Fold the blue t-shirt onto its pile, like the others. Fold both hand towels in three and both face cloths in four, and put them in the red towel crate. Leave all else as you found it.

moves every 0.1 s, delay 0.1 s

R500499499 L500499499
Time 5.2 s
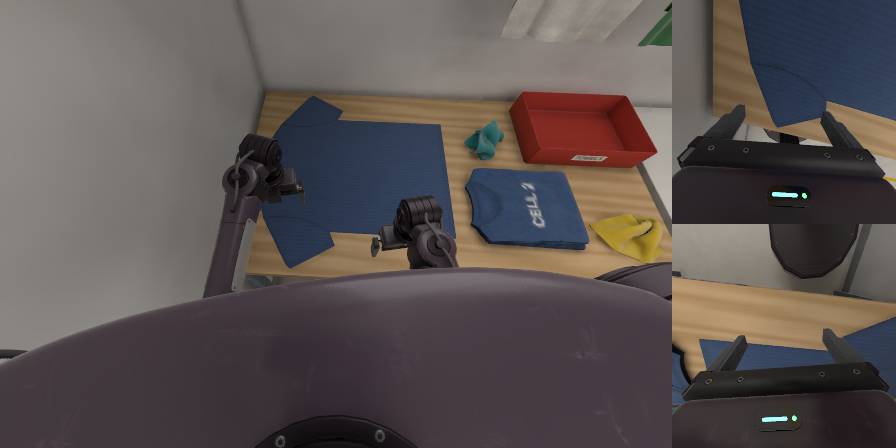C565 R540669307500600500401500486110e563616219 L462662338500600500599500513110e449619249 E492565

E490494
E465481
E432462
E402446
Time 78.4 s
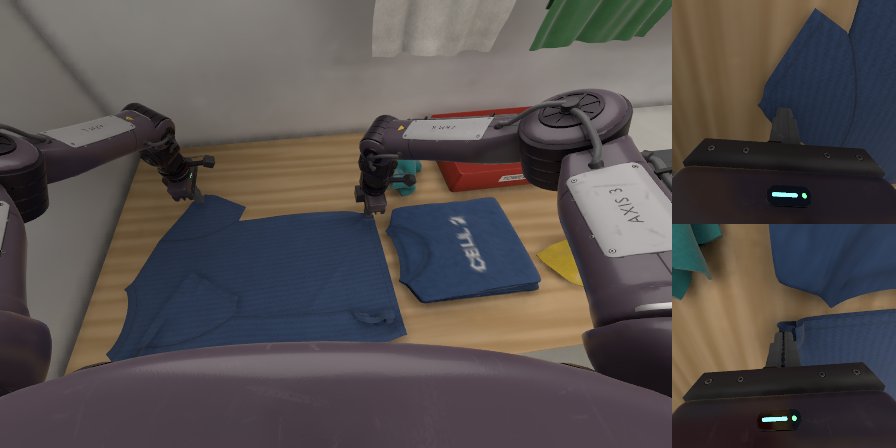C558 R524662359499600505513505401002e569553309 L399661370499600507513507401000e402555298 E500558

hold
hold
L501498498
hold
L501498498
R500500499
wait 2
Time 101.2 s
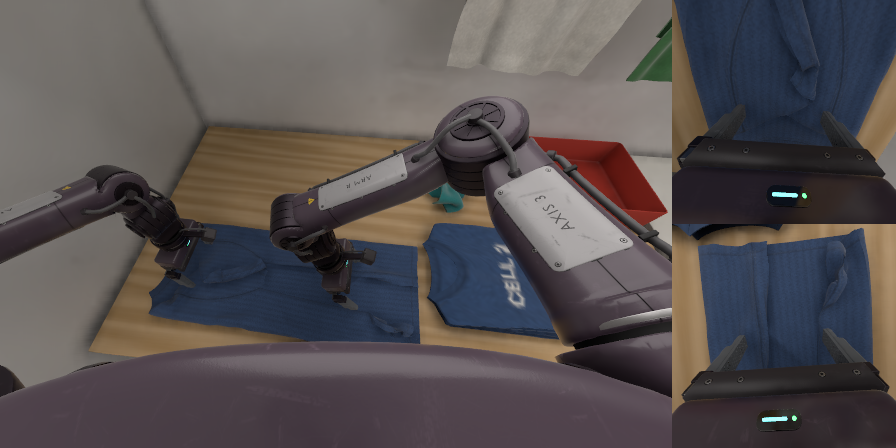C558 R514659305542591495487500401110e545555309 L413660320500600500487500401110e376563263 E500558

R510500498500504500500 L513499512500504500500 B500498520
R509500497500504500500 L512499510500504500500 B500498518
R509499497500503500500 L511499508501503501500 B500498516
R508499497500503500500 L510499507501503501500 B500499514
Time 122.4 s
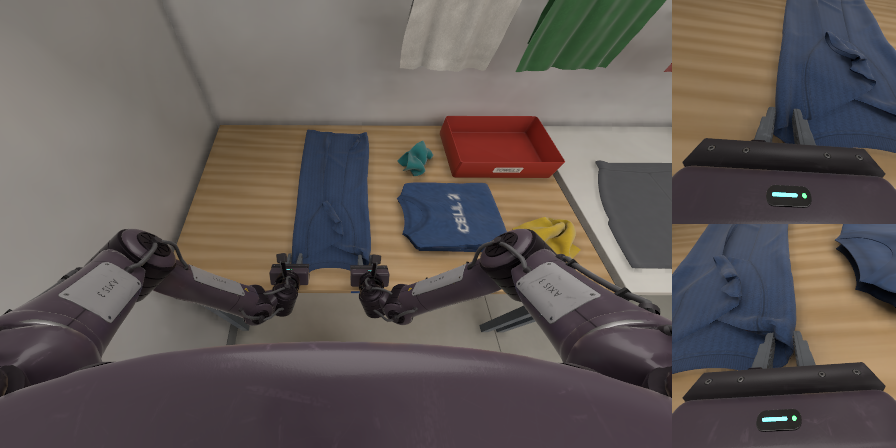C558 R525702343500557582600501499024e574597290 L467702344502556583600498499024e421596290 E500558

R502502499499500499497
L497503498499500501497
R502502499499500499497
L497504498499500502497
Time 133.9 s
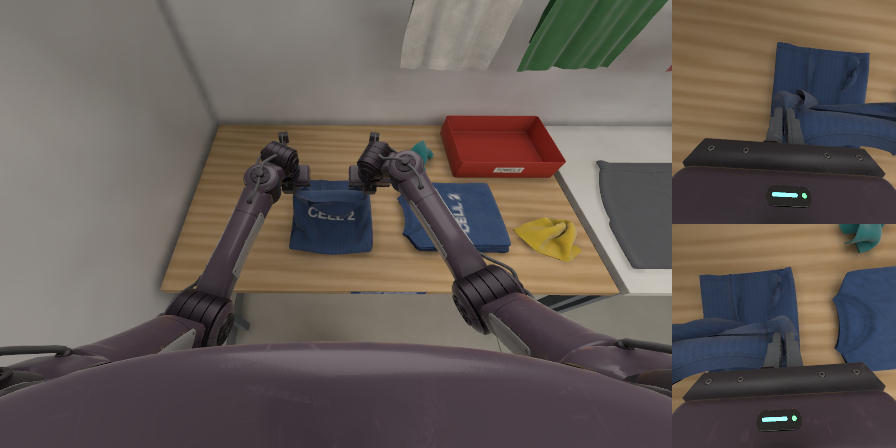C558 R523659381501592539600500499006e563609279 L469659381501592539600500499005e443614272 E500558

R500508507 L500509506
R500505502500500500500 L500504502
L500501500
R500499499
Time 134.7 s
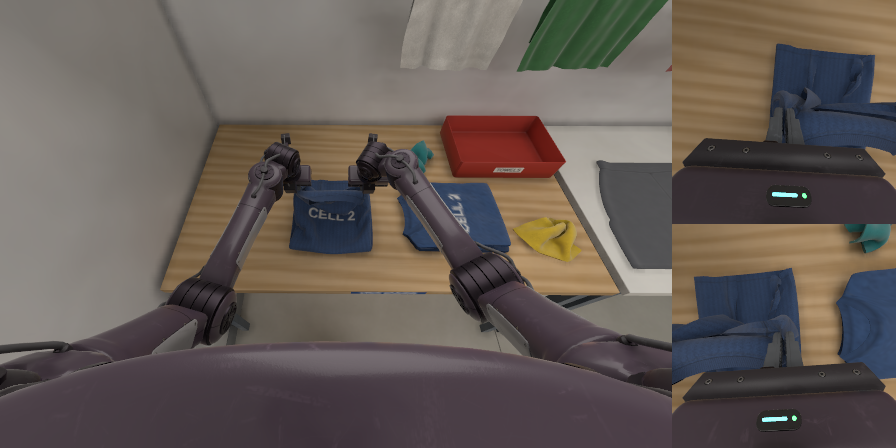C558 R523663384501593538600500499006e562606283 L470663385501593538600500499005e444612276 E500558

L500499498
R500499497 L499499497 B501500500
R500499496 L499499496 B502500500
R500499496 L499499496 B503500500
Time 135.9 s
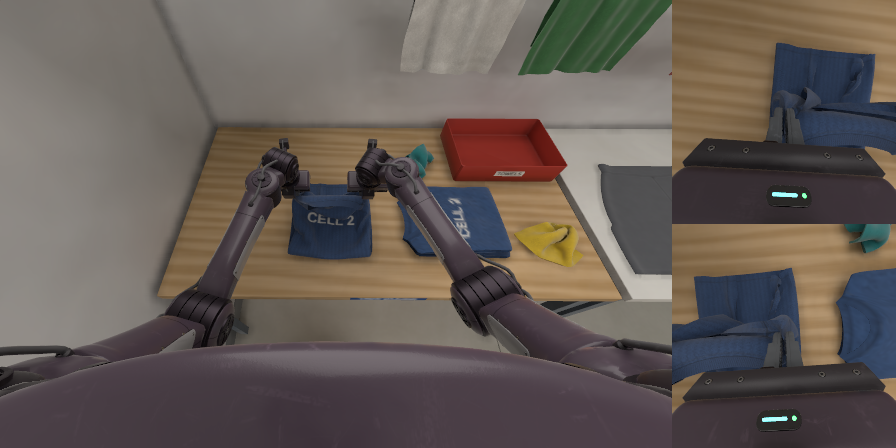C558 R522663378501593538600500499006e563609278 L469663379501593537600500499005e443615271 E500558

R499499489 L499499489 B510499500
R499500488 L498499488 B511499500
R499499487 L498499487 B512499500
R499499487 L498500487 B512499500
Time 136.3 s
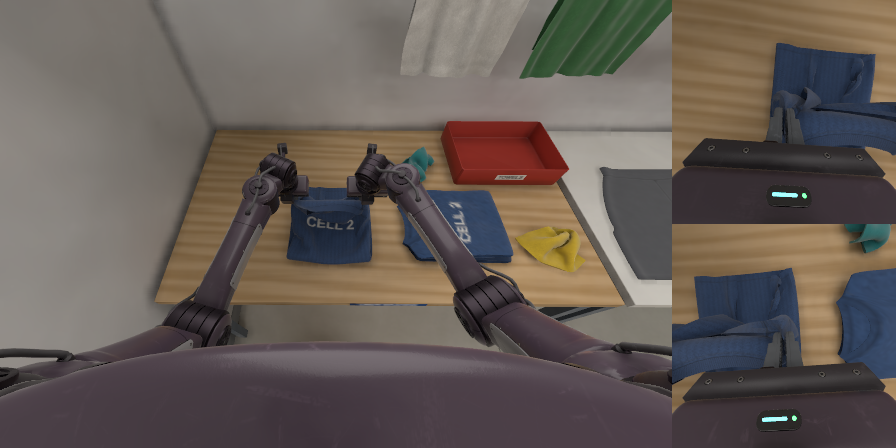C558 R522663374501593538600500499006e564611275 L468663375501593537600500499005e442617267 E500558

R498499487 L498500486 B513498500
R498499486 L498499486 B514498500
R499500485 L499499485 B514498500
R499500485 L499499485 B514498500
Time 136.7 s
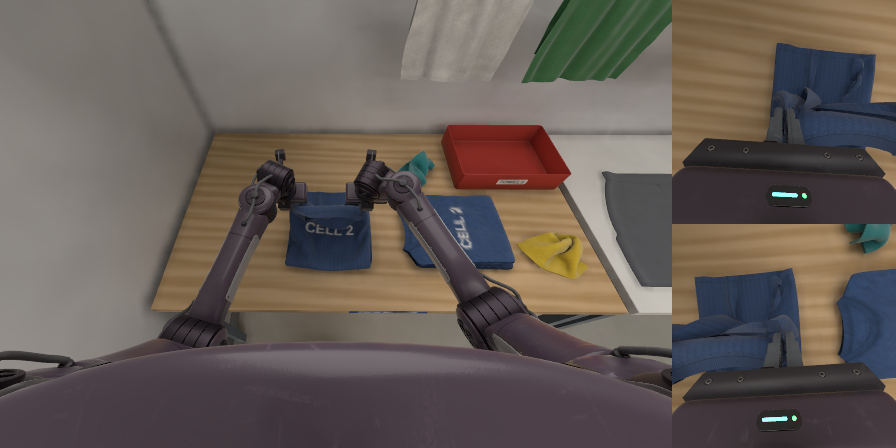C558 R521663368501592538600500499006e565614271 L467663369501593537600500499005e441619262 E500558

R498499484 L498499484 B515498500
R498499484 L498499484 B516499500
R498500484 L498500484 B516499500
R498500484 L498500484 B516498500
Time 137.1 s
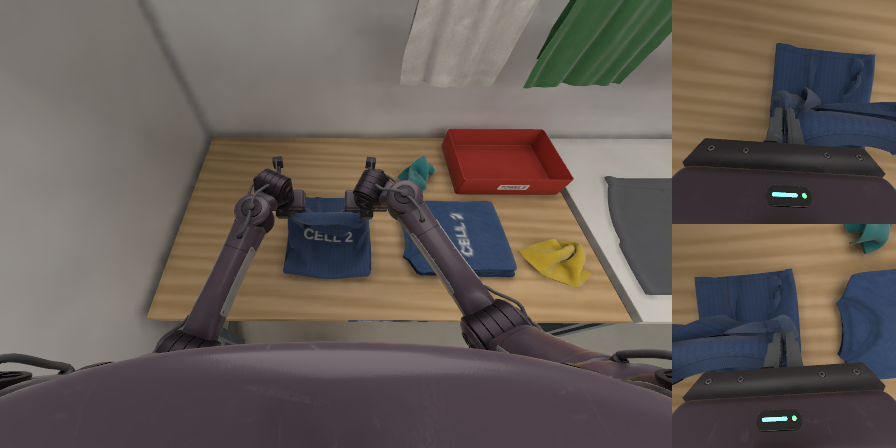C558 R520663362500592538600500499006e566616266 L466663363501593537600500499005e439621256 E500558

R498499483 L498500483 B516498500
R499499482 L498499483 B516498500
R499499483 L498499483 B516498500
R498499483 L498499483 B517498500
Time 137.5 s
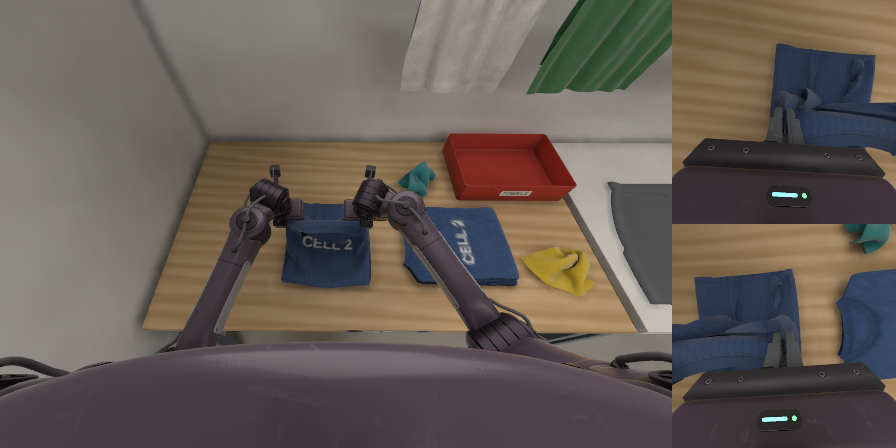C558 R519663355501593538600500499006e568618261 L466663355501593537600500499005e437622249 E500558

R498500483 L498500483 B517498500
R498500483 L498500483 B517498500
R498500483499500500500 L498499482 B517498500
R498499483 L498499482 B517498500
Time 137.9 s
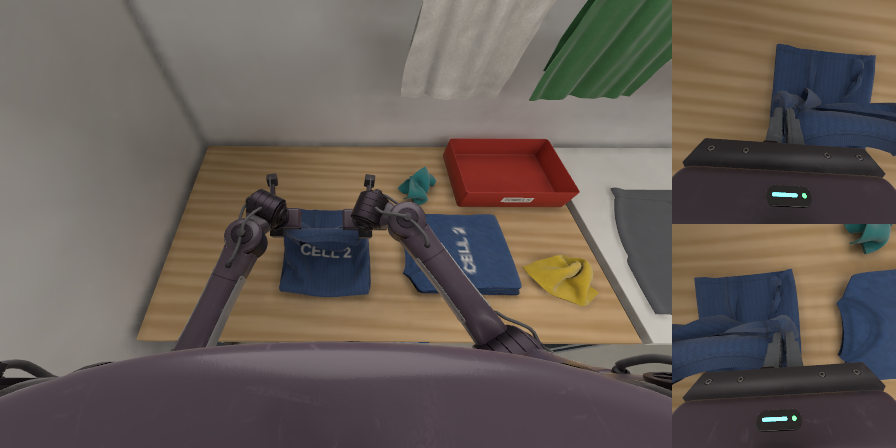C558 R518663347501593538600500499006e571619256 L465663348501593537600500499005e435623242 E500558

R498499482 L498500483 B516498500
R498499483 L498499483 B516498500
R498500483 L498499483 B516498500
R498500484 L498500484 B516498500
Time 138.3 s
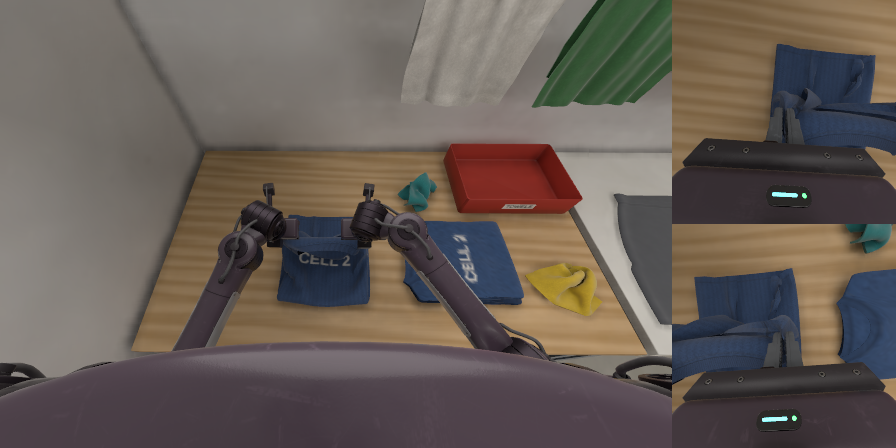C558 R517663340500593537600500499006e572620251 L464663341501593537600500499005e433623236 E500558

R498500484 L498500485 B516498499
R499499485 L499499485 B516498499
R499499485 L499499484 B515498500
R498500485 L498499485 B514498501
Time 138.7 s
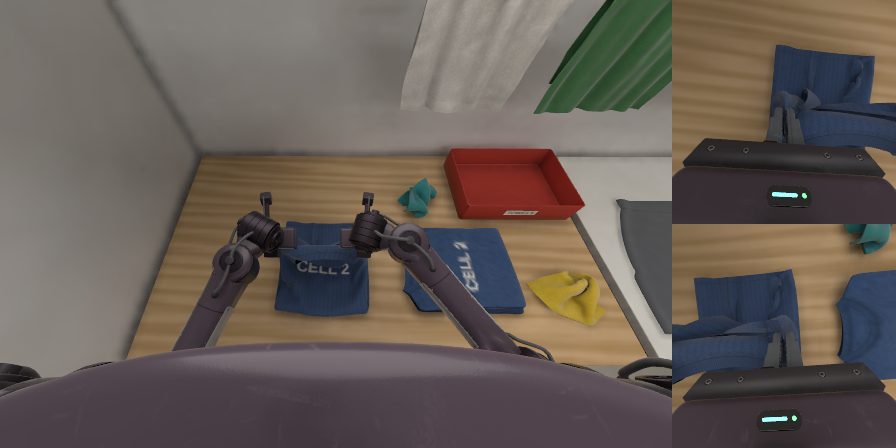C558 R517663334500593537600500499006e575620248 L463663335501593537600500499005e430622230 E500558

R499499485 L498500485 B514498500
R499499486 L498500486 B513498500
R499500487 L498499487 B512499500
R498500487 L499499487 B512499500
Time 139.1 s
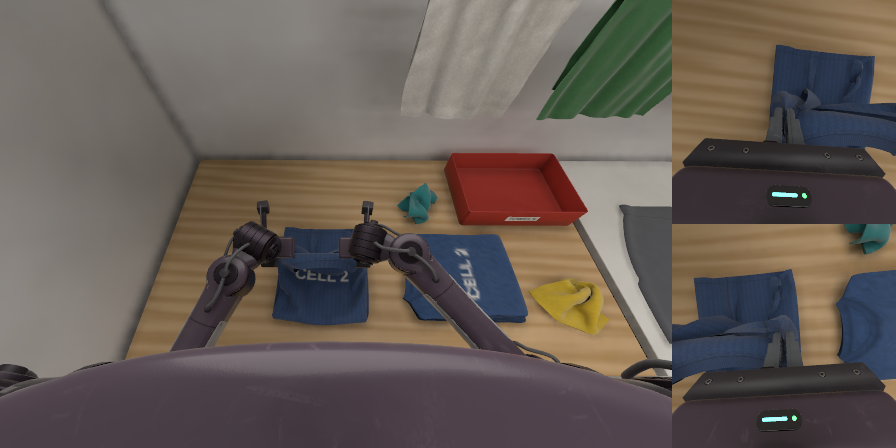C558 R516663328500593537600500499006e577620245 L462663329501593537600500499005e427621225 E500558

R498499487 L499499488 B512499500
R499499489 L498500489 B511498500
R499500490 L499500490 B510498500
R499500490 L500500490 B509499500
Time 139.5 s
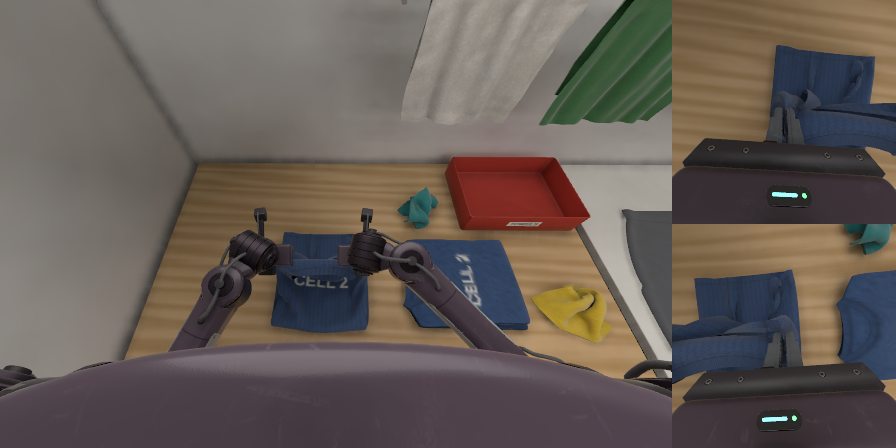C558 R515663323501593537600500499006e580619243 L461663324501593537600500499005e425620221 E500558

R499499490 L500499490 B509499500
R499499491 L498499491 B508499500
R500500493 L499500492 B507499500
R500500494 L500499494 B506500500
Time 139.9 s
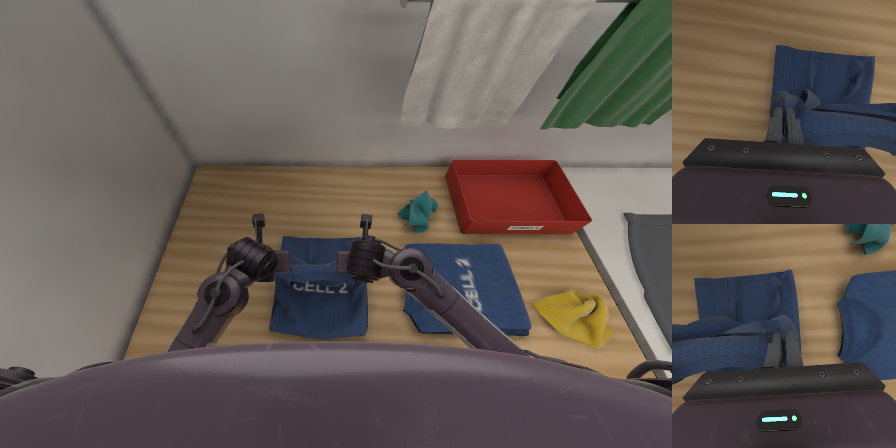C558 R515663320500593537600500499006e582619243 L461663320501593537600500499005e422618218 E500558

R499499494 L500499494 B505500500
R499499494 L499500494 B504499500
R500499495 L499500495 B504499500
R501500496 L500499496
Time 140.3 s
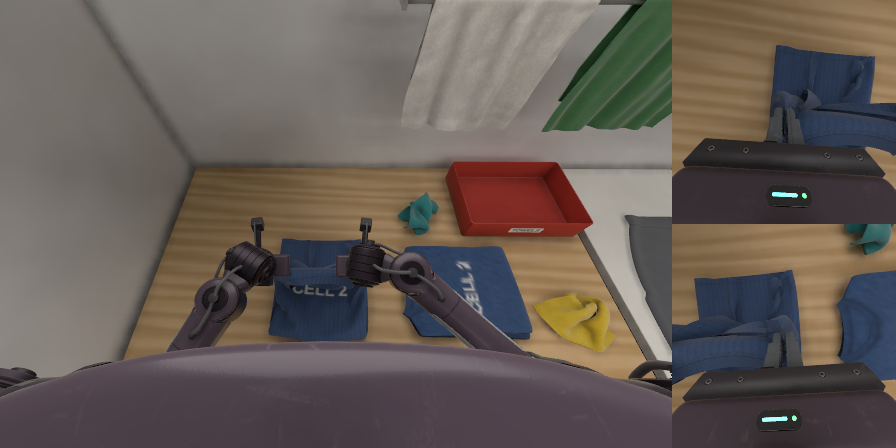C558 R514663317500593537600500499006e584618242 L461663318501593537600500499005e421617216 E500558

R500500498 B502500500
hold
R500499499
hold
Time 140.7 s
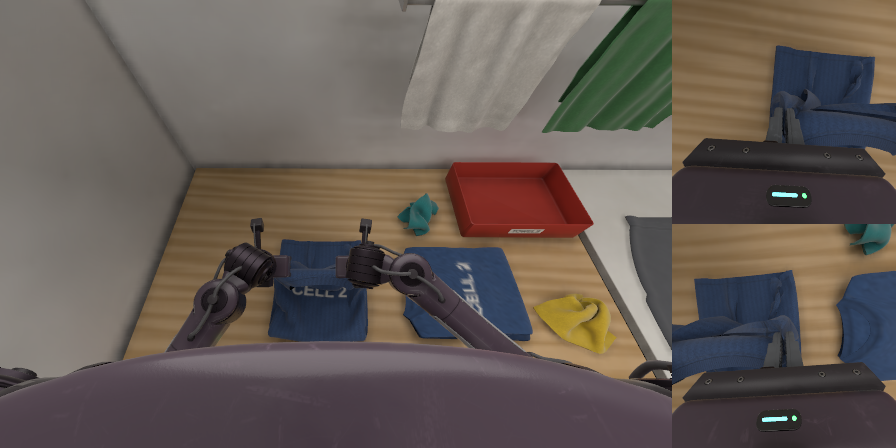C558 R514663317500593537600500499006e584618243 L461663318501593537600500499005e420617216 E500558

hold
hold
R500499499e497504498
Re494510496 L500499499e504508500
Re491515494 L500498499e505513500
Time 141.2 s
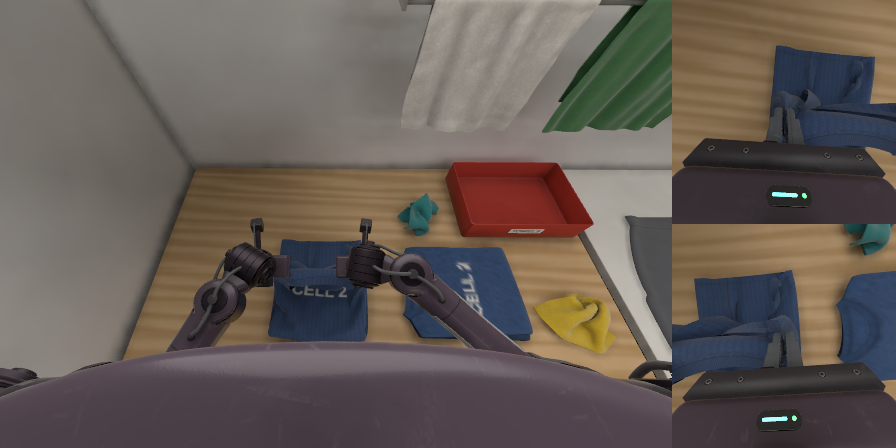C558 R514662317500593537600500499006e583618242 L461663318501593537600500499005e421617216 E500558

R500498499e488519492 Le506516501
Re486521491 Le507519501
Re484523491 Le508521501
Re484524492 Le509522502
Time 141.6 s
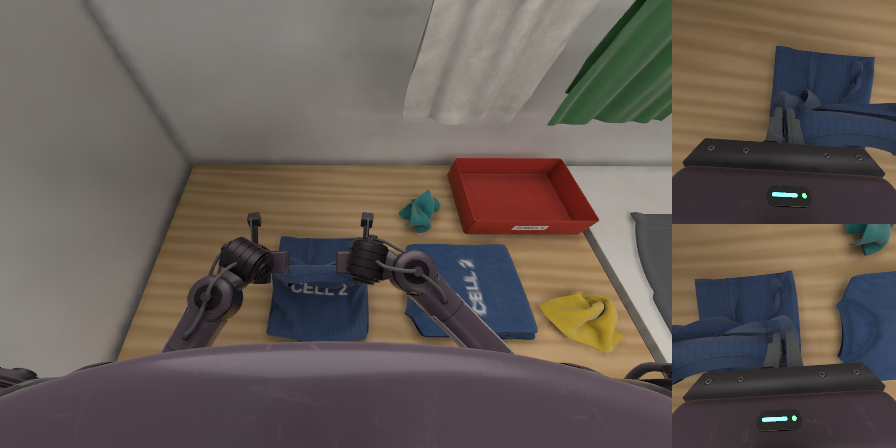C558 R514656317500593537600500499006e579620239 L461657318501593537600500499005e423618216 E500558

Re484524493 Le508522503
R500500499e485522495 Le507521504
Re486519496 Le507519504
Re488516498 L500500499e506516504
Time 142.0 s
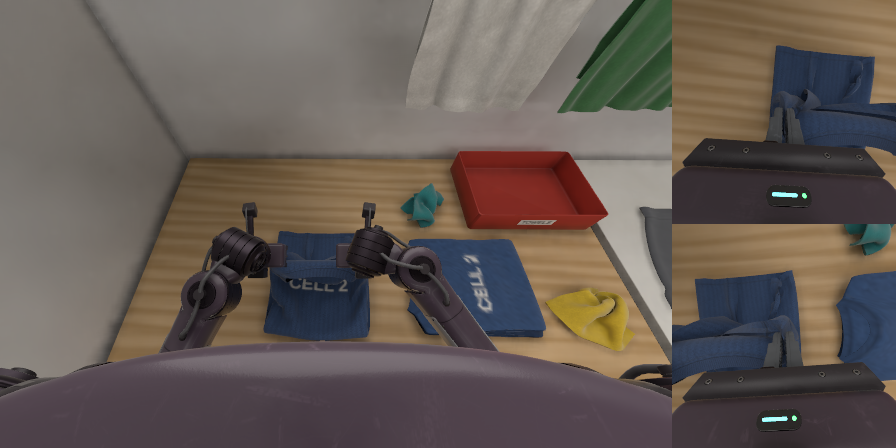C558 R514648317500593537600500499006e572622236 L461648318501593537600500499005e426619216 E500558

Re492512499 Le504512503
R501500499 L501500499
hold
hold
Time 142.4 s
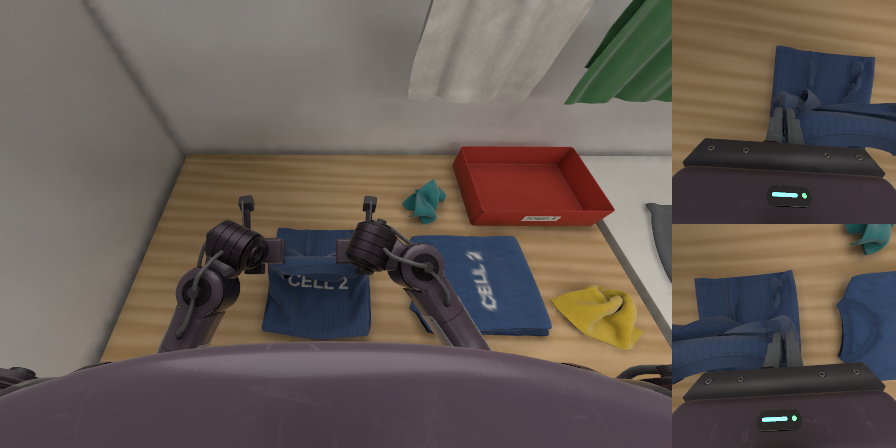C558 R514644317500593537600500499006e568623234 L461644318501593537600500499005e428619217 E500558

R500500499
L500500499
hold
hold
Le508504500
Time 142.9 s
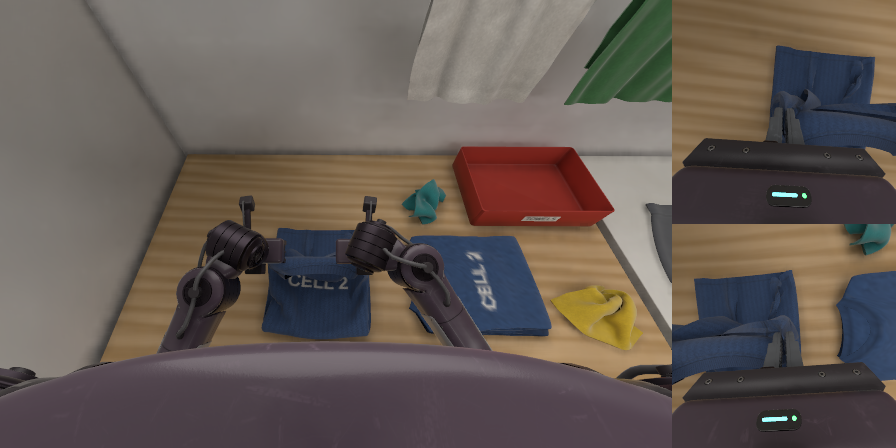C558 R514644317500593537600500499006e569623235 L461644318501593537600500499005e428619217 E500558

Le514505499
Le515503499
Le516502500
Le516502501
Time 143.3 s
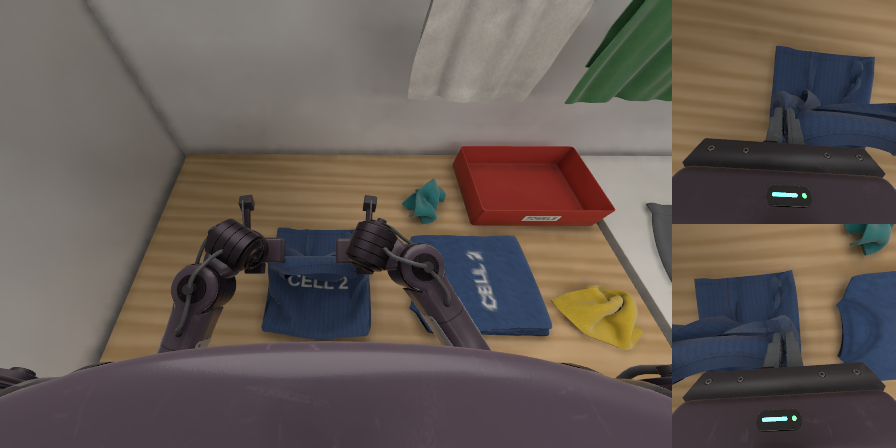C558 R514643317500593537600500499006e568623235 L461644318501593537600500499005e432620217 E500558

Le515502502
Re492501498
Re486502497
Re484502497
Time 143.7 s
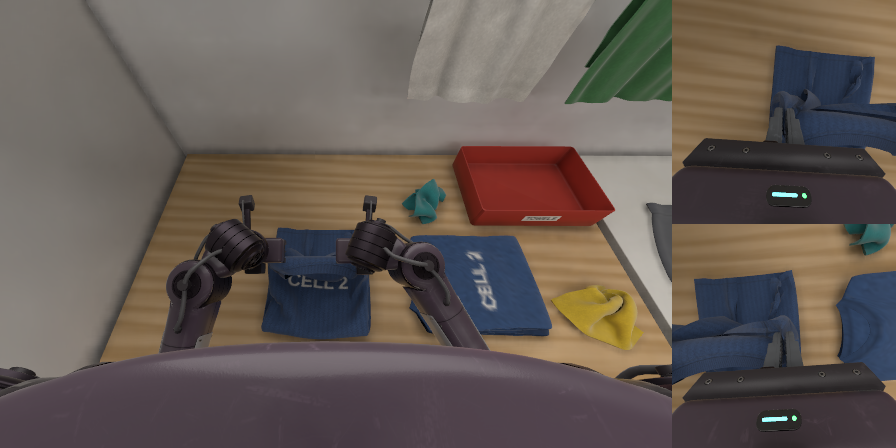C558 R514643317500593537600500499006e567623234 L461644318501593537600500499005e437621217 E500558

Re483502497
R500500499 L500500500
R500502501 L500501501
R501504504 L500503503
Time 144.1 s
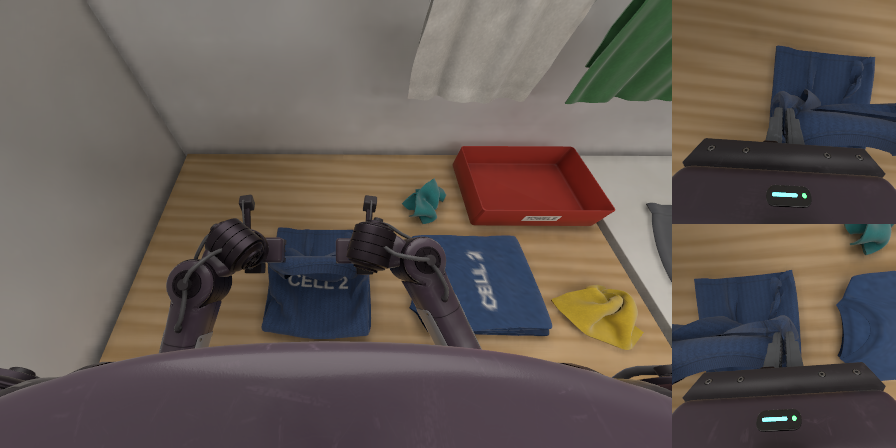C558 R514643317500593537600500499006e561623233 L461644318501593537600500499005e438621217 E500558

R501506506499500500500 L500506505499500500500
R501509508498500500500 L500509508498500500500
R500511511498500500500 L500511511498500500500
R500512513498500500500 L499512513498500501500
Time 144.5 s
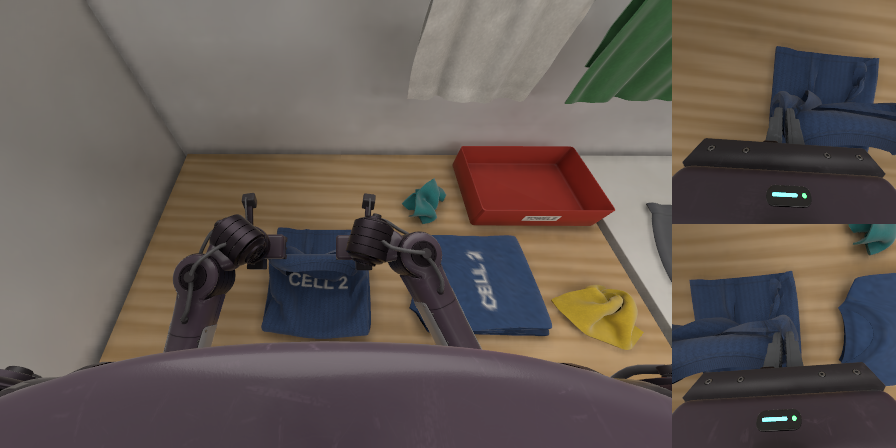C558 R514647321501594535600500499006e561623235 L461647322501594535600500499005e439621220 E500558

R500514514497500500500 L499513513497500501500
R501514514496500500500 L500513513496500500500
R501513513495500500500 L500513513495500500500
R500513513495500501500 L500513513495500500500
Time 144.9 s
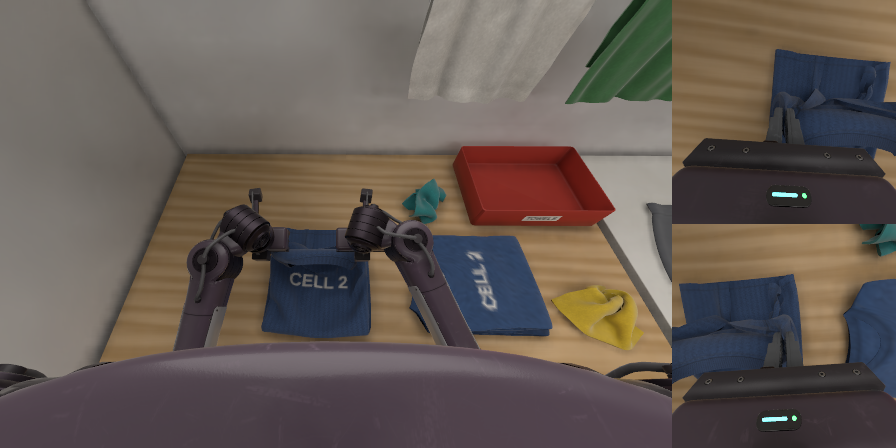C558 R515653327501595530600500499006e559623240 L460653328500595530600500499005e440623227 E500558

R500514513495500500500 L500513513495500500500
R501513513495500500500 L500513513495500500500
R501513513495500500500 L500513513495500500500
R500514514494500500500 L500514513494500500500
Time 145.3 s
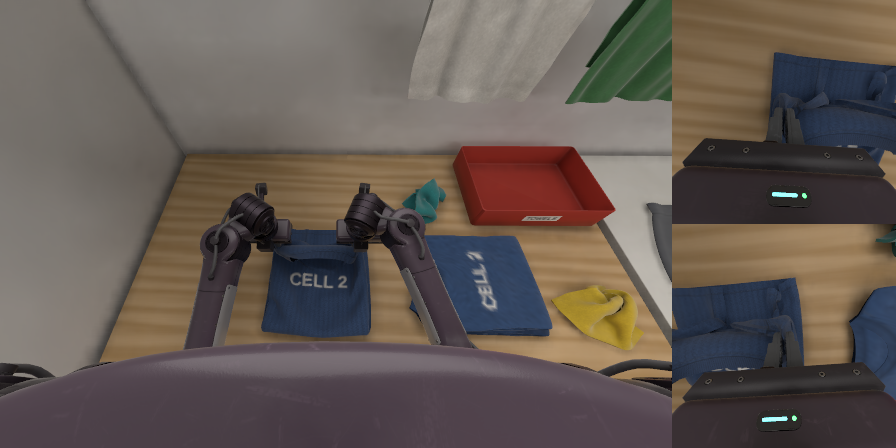C558 R515660333500598521600500499006e554623246 L460660334500598522600500499005e444624235 E500558

R500514515493500500500 L500515514492500500500
R501514515492500500500 L500515515491500500500
R501515514491500500500 L500514515491500501500
R500514513490500500500 L500513514491500501500
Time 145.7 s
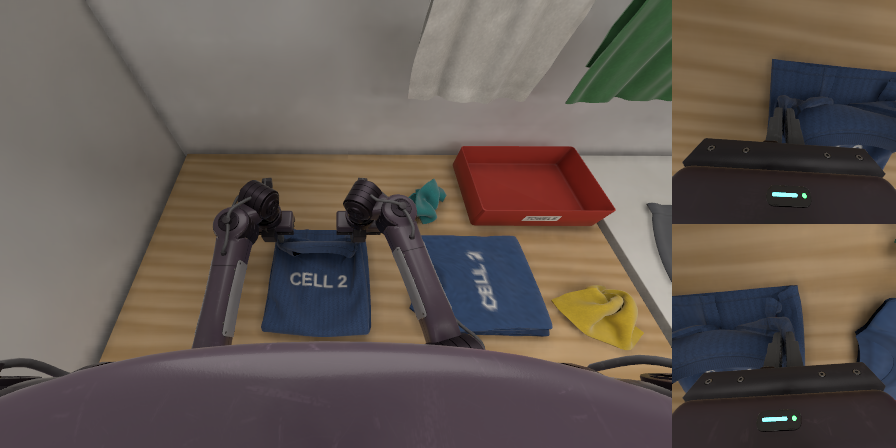C558 R515667340500600509600500499006e549621255 L460667341500600509600500499005e448623246 E500558

R500512512490500500500 L500512512490500500500
R500510511490500500500 L500510510490500500500
R501508508491500500500 L501508508491500500500
R501506506491500500500 L501506506491500500500
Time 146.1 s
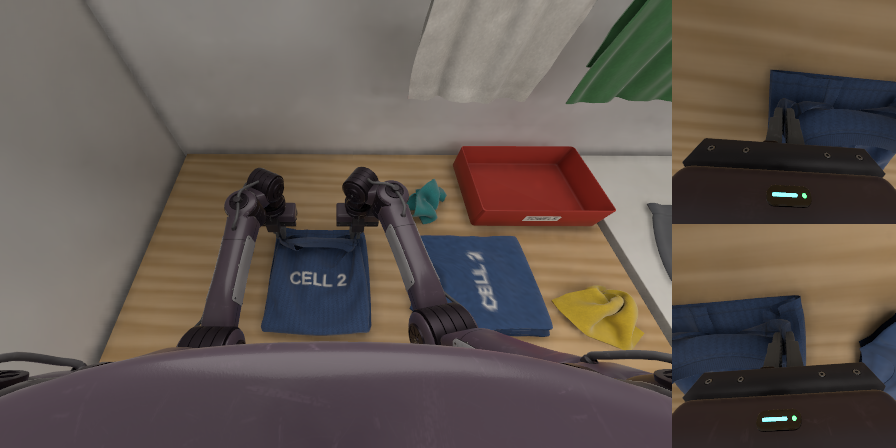C558 R515672346500600493600500499006e544616266 L460672346500600493600500499005e449620259 E500558

R501505505491500500500 L500505505491500500500
R500504505491500500500 L500504505491500500500
R500504505491500500500 L500505505491500500500
R500499499500500500500 L500499499500500500500
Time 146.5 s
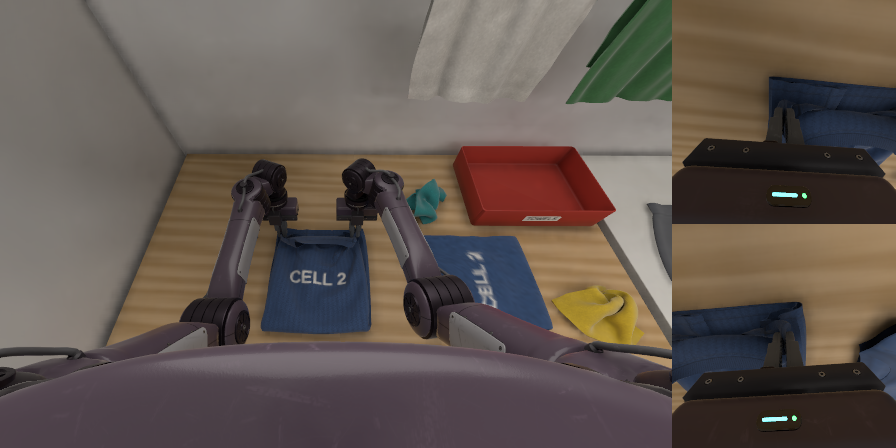C558 R515675348500598479600500499006e542609277 L460675349500598479600500499005e450615270 E500558

hold
hold
hold
hold
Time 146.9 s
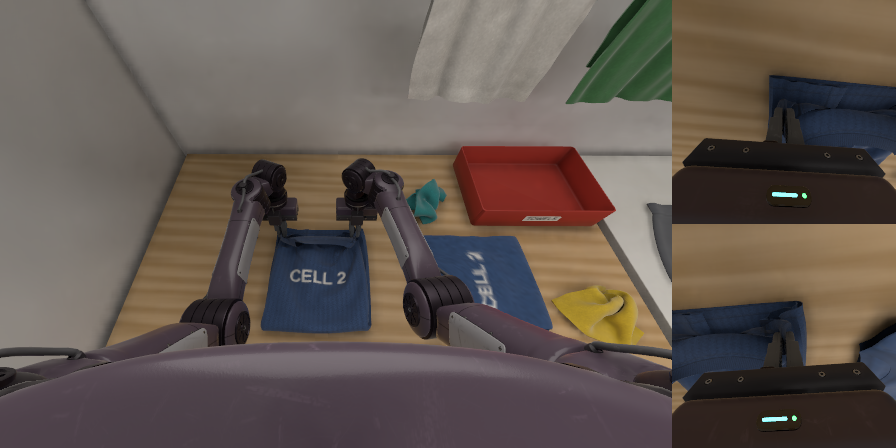C558 R515675348500598480600500499006e542609277 L460674348500598481600500499005e451615270 E500558

hold
hold
hold
hold
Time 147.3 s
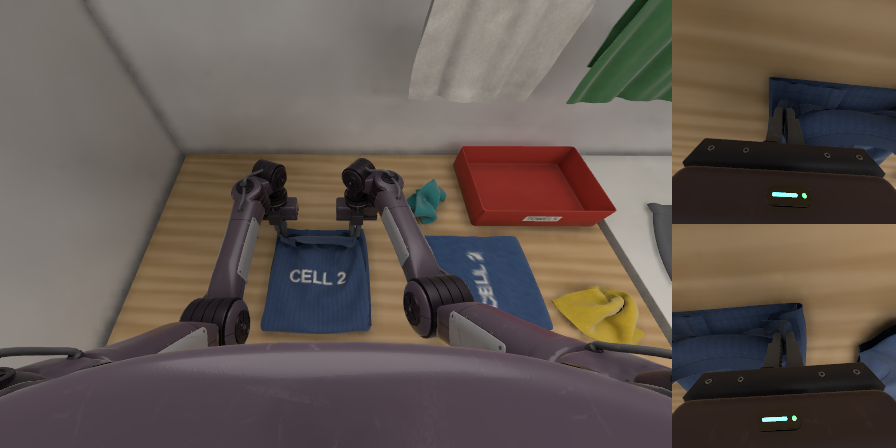C558 R515675348500598480600500499006e542609277 L460675348500598480600500499005e450615270 E500558

R501500500 L500501500
R502502503501500500500 L500503503
R502504505 L499504506501500500500
R502505506501500500500 L499504507
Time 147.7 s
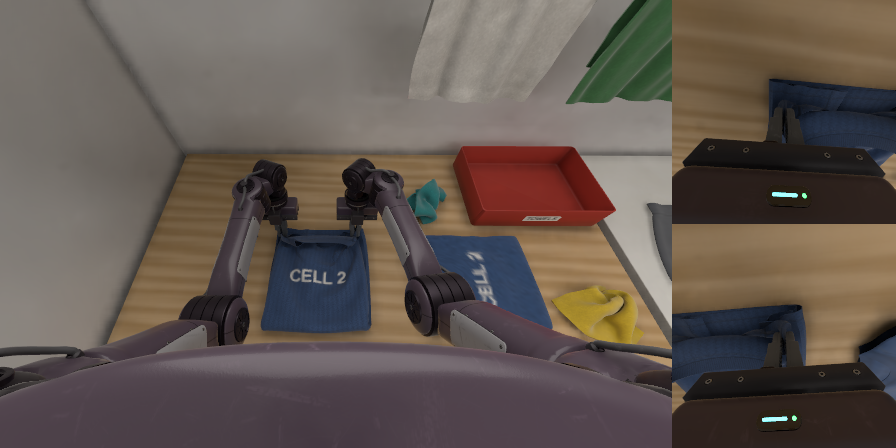C558 R515676349500598481600500499006e542609278 L460676350500598481600500499005e450615271 E500558

R502505507 L499505506501500500500
R503504506501500500500 L499505506
R503503505 L499504505502500500500
R502503504501500500500 L499502504
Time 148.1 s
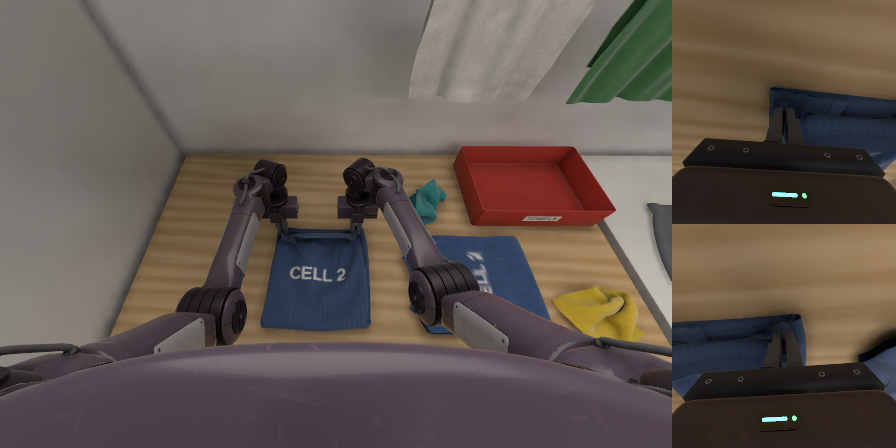C558 R516678352500598482600500499006e544607281 L460678353500598481600500500005e449613274 E500558

L500501502
L500501500
hold
hold
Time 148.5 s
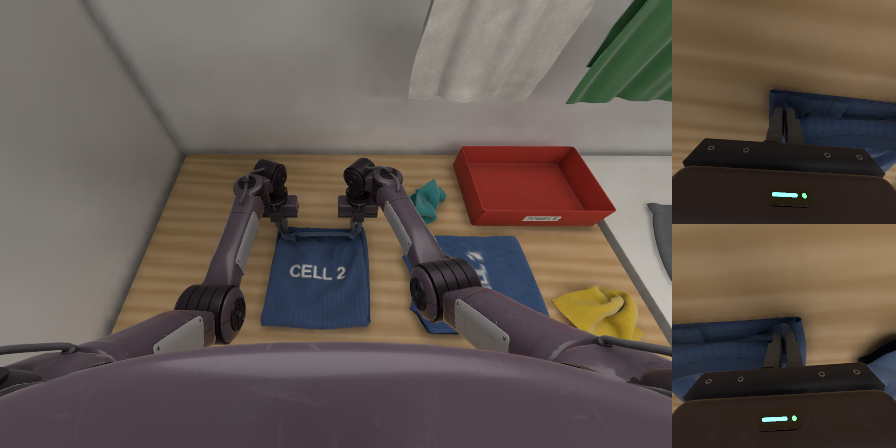C558 R516679354500598482600500499006e545606283 L460679354500598483600500500005e448613275 E500558

hold
R501500499500500500524 L500499499500500501525
hold
L500500499
hold
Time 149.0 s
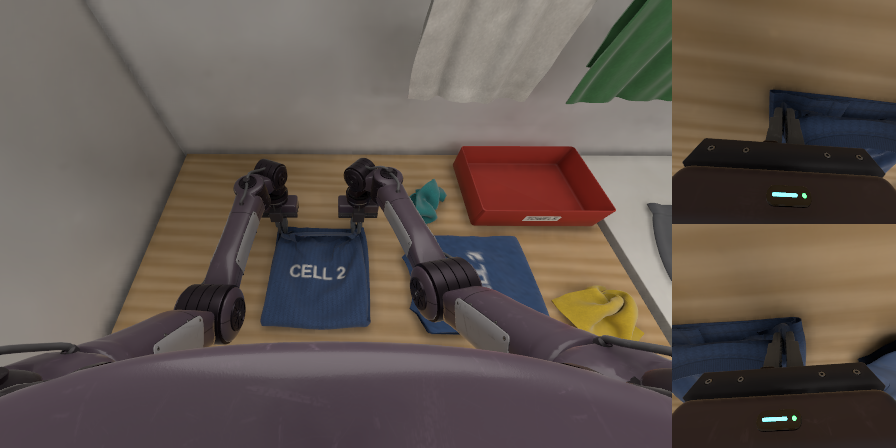C558 R516679354500598482600500499006e545606283 L460679354500598482600500500006e448613275 E500558

hold
hold
hold
hold
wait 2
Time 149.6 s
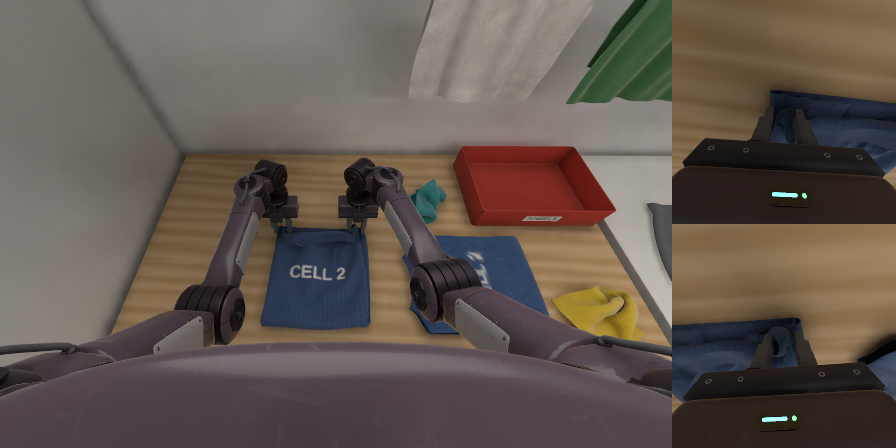C558 R516679353500598482600500499030e545606282 L459679354500598483600500500030e448613275 E500558

hold
R500495499501500500494 L500496499501500500494
R500491499502500500500 L500492500
R500488499504500500500 L501487500503500500500
R500485499505500500500 L501484500505500500500
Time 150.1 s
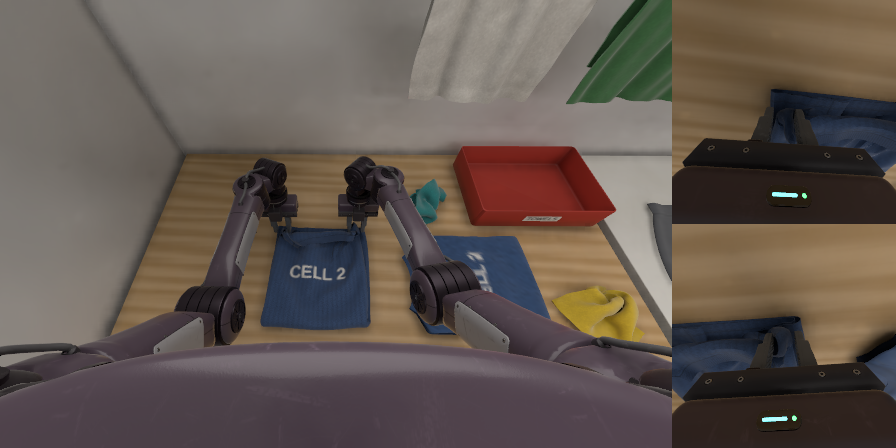C558 R516677354500599484600500499030e545606281 L459677354500599484600500500027e448613274 E500558

R501487498506500500500 L501487498506500500500
R500491497507500500500 L501492497507500500500
R498495493507500500500 L503495493508500500500
R497497488508500500500 L505496489509500500500
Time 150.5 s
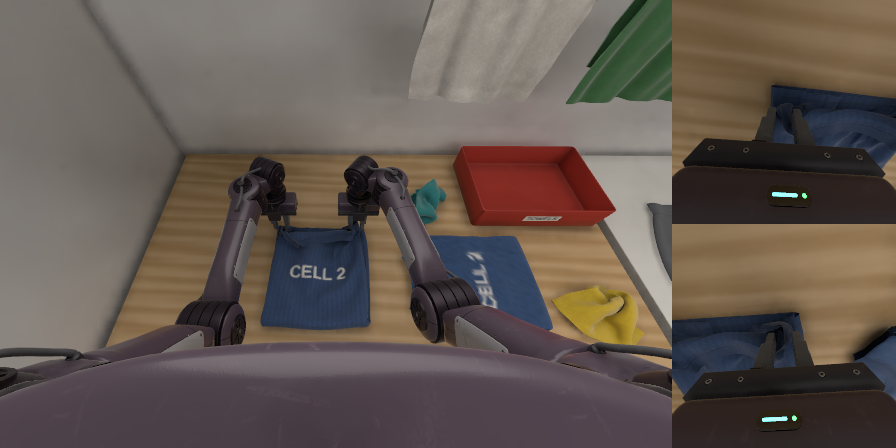C558 R516672353500600495600500499024e545611276 L460672354500600494600500500024e449616269 E500558

R496498482510500500500 L507498482509500500500
R494497477511500500500 L510498477510500500500
R492498473511500500500 L512498473511500500500
R491499472510500500500 L513499472511500500500
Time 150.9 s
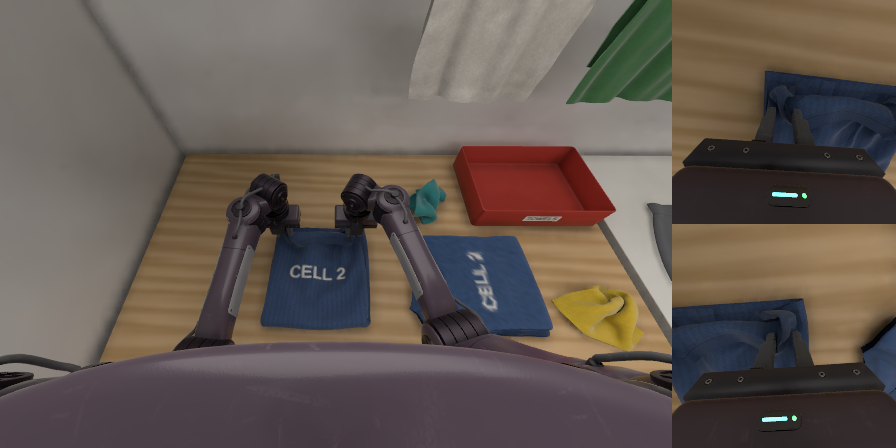C558 R513671345500599510600500499024e550618264 L463671346500600509600500500024e446621255 E500558

R493500477508500500500 L510500477508500500500
R495500485505500500500 L507500484505501500500
R497500493 L504500493
L501500498501500499500
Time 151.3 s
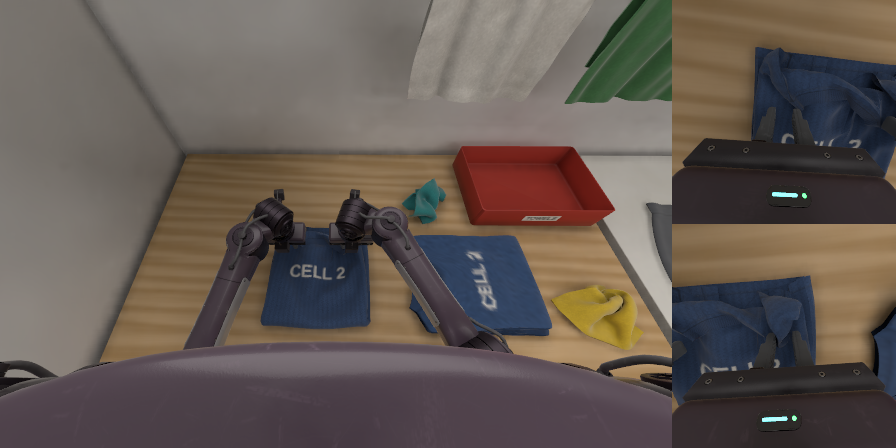C558 R510671337501598521600500499024e559621255 L467671338500598520600500499024e439623242 E500558

hold
hold
hold
hold
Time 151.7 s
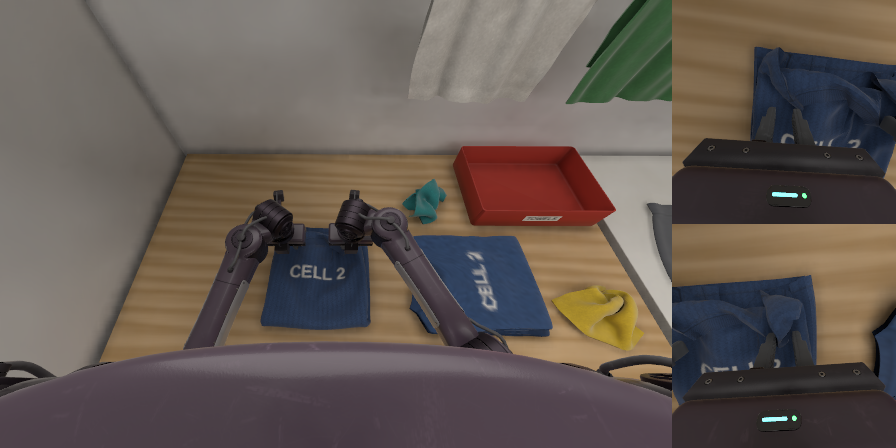C558 R510671337501598520600500499024e559621255 L467671337501598521600500499024e439623241 E500558

R500500497501499500500 L500499497500500500538
R500500494 L499499495
R500499490501500500500 L499500492501500501500
R500499486502501500500 L498500488502500501500
